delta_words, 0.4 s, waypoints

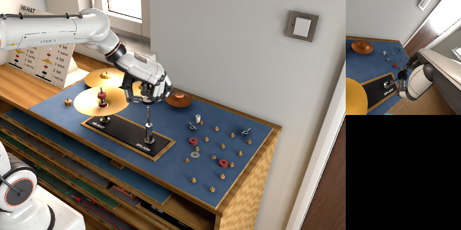R -65 565 865, 4 100 0, 100 -4 7, 18, tips 24 39 155, 24 92 156, 9 63 89, -14 60 80, -31 60 72. Base. Camera 752, 1 58 82, 100 -2 0

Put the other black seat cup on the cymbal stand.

R down 9 close 16t501505499i501495498m500499500r500500500l501500500 B500500500
